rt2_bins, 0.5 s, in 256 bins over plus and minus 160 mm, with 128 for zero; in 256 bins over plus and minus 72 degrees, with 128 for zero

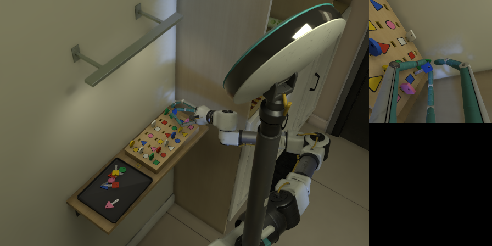R 751 -305 88, 89 25 -38, 42 -78 47, 28, tips 0 -20 199, 16 9 198, -18 12 199. Base. Camera -318 538 1514, 51 -43 -74, -62 -78 3

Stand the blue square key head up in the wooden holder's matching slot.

0 119 125 125 127 132 127 236 128 128 128 128 128 128 128 128 128 128 128 128
